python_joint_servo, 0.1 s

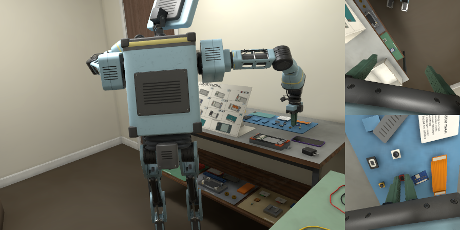R joints 71 95 -106 73 -69 46 -74, 202 -729 25, 1 0 -100, 69 -73 1, 11. L joints 101 37 -66 111 -81 112 -104, 400 163 364, 0 0 -100, 0 100 0, 110. Torso joints 500. Base. Camera -1405 -126 613, 96 7 -29, 4 -100 -9
right.servo_j([1.231, 1.659, -1.843, 1.273, -1.203, 0.805, -1.300])
right.gripper.move(0.011)
left.servo_j([1.770, 0.645, -1.150, 1.939, -1.418, 1.957, -1.818])
left.gripper.move(0.110)
torso.move(0.500)
base.move(0.000, 0.000, 0.000)

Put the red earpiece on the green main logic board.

right.servo_j([1.238, 1.717, -1.800, 1.346, -1.259, 0.841, -1.258])
right.gripper.move(0.008)
left.servo_j([1.770, 0.646, -1.150, 1.941, -1.417, 1.957, -1.817])
